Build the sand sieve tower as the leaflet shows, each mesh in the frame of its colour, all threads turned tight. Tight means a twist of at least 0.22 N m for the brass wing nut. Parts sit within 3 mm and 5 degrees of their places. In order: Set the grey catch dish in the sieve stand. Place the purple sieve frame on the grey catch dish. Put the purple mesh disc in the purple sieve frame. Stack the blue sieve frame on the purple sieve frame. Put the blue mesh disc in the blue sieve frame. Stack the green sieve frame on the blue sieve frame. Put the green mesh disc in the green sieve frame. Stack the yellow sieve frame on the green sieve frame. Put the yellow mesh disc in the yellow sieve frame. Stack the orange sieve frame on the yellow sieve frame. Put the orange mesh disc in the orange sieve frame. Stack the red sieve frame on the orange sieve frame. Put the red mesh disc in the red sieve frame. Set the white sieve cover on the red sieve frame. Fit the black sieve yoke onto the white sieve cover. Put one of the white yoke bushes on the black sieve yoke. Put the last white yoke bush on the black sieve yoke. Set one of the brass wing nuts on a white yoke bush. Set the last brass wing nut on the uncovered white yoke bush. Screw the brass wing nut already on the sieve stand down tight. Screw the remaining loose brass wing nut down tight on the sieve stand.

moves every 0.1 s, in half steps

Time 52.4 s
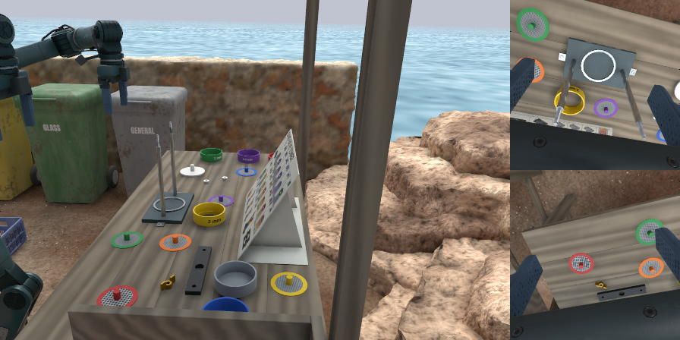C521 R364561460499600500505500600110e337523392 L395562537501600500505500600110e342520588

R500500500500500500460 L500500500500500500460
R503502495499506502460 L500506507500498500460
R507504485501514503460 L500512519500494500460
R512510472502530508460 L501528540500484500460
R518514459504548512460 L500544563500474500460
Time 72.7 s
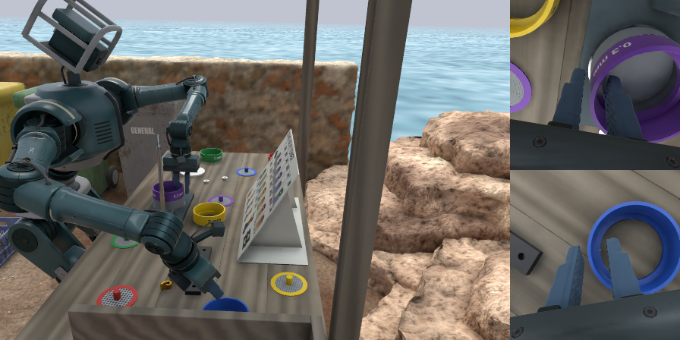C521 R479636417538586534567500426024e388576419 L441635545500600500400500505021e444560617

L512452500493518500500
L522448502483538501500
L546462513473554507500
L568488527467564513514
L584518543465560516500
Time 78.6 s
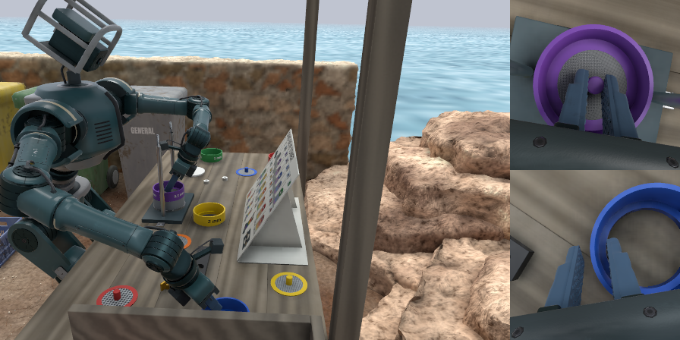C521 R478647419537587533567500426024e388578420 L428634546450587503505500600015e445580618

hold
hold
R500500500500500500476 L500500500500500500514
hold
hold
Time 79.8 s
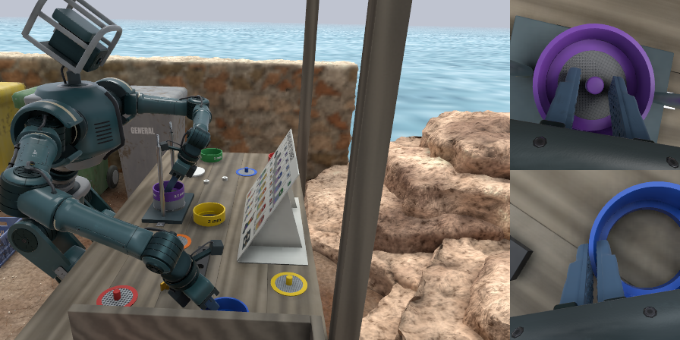C521 R478647419537587534567500426006e388578419 L428633545450587502505500600029e445580618

R490434508500486500500 L513450510500484500500
R477414519500470500500 L527444521500468500500
R456404539498454499500 L552452541500452500500e485470572
R437408558498440499500 L574468563502442501507e475476592
R429414572500434500500 L585482579501440503500
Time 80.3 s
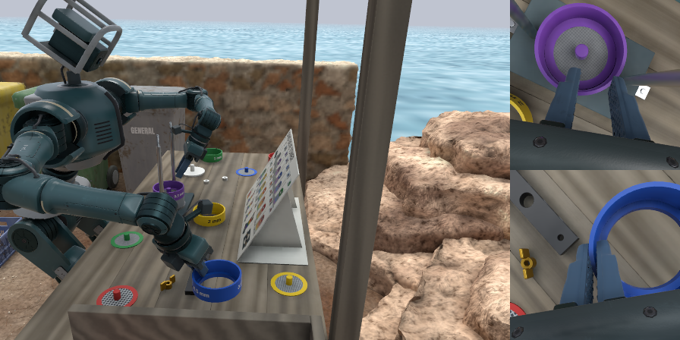C521 R470626426525587543587499450006e382573417 L438621554452587487473500596033e441573632

R429418579502432501500 L588492586499444502500
R435426585502432501500 L585500591500446500500
R441432591500430500500 L582506593501448498500
R447442599499428502500 L579512598500450500500
R456450604499428502500e538480511 L575516604502452501500e458500559
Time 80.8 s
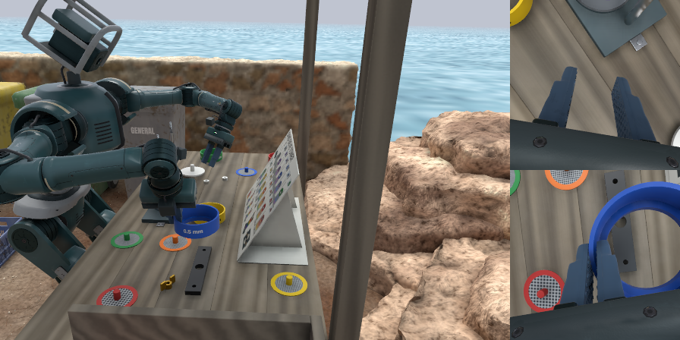C521 R454607449496587549600499510006e382570417 L460621578464586464431501572036e430574653

R467460609502426501500e552478518 L571522608503454499500
R477470612502426501500 L566526607501456498500
R492484614499428502500 L562532610501456498500
R505494615500430500500 L561532612503458499500
R514506616502430501500 L561532612503458499500
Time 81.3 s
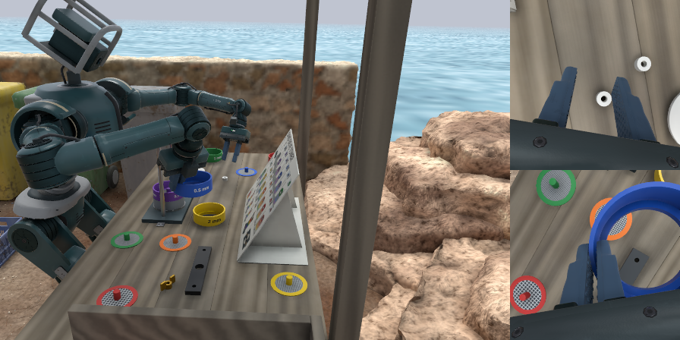C521 R449601475468587538577500564006e401566426 L475627603479586454409500542036e420576664

R520514615502432501500e608488581 L561534612501458498500
R524520612500434500500e600492590 L558532602501462498500
R525524610501434498500e591482601 L552526587500468500500
R524532608500432500500e581470614 L540516561502476501500
R521536606500432500500e570466624 L527510537503484499500
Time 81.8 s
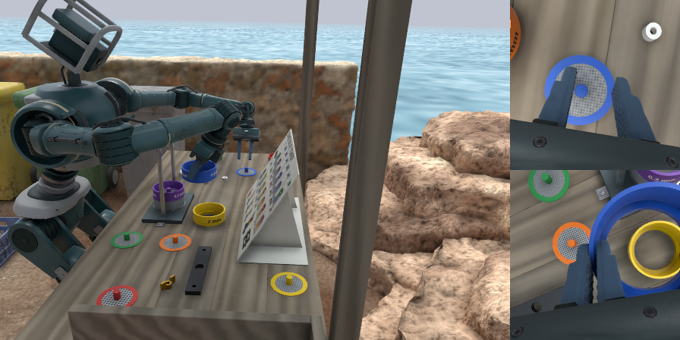C521 R455606507451586509519500598006e427561451 L491635631496586450400500508036e419579665

R508540603501430498500e557478623 L513504517501492498500
R495544597501428498500e545500616
R471544587501428498500e534512599
R447544573500428500500e520516575
R422536549500438500500e509508543 L500500500
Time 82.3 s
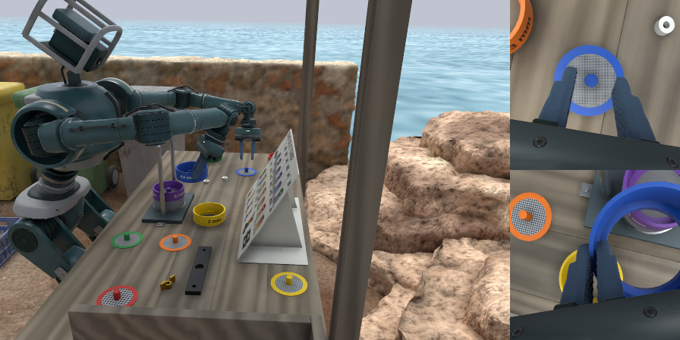C521 R450617531455586477455501590006e438561479 L493635633498587450400500504036e419579665

R412526526500450500500e503502518 L500500500
R427514510502466501500e501500503
R453506504502482501500
R477502500502494501500
R493502500
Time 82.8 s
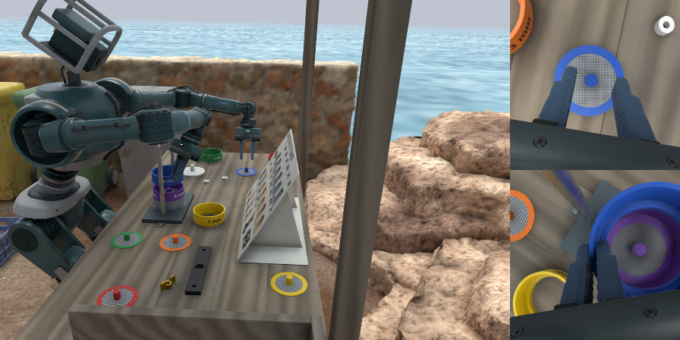C521 R435621535463587466432500574006e438561481 L493635633498587450400500504036e419579665

R500500500
hold
R500500500 L500502500
R500510500 L500518496
R500520500 L501538491
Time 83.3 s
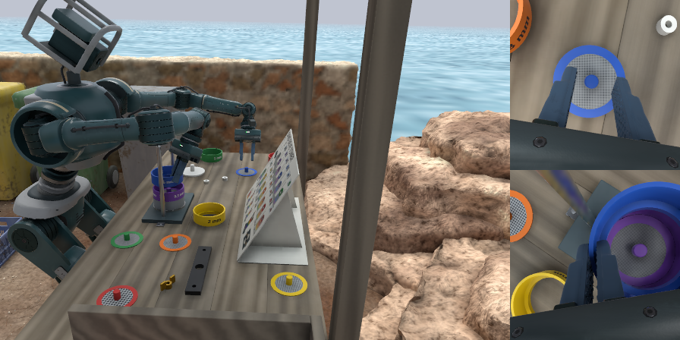C521 R435623535463587466433500574006e438562481 L493638632498587450400500505036e420579664

R500524500 L500548493
R502524501 L499546497502500501500
R500520500 L500536500
R500514500 L500524500
R500506500 L500512500
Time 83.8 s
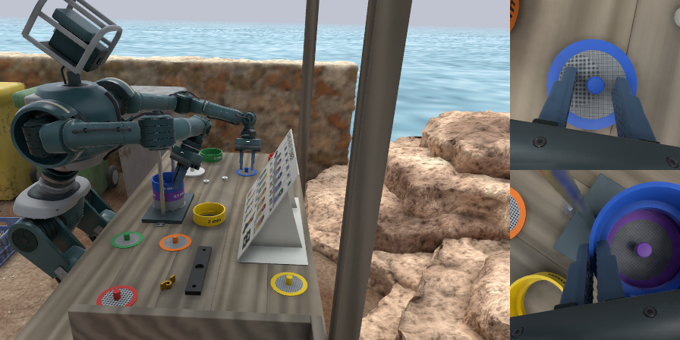C521 R435628535463587466433500574006e439565481 L493647632498587451400500505036e421584663

hold
hold
R500502500500500500515 L500498500500500500465
hold
hold
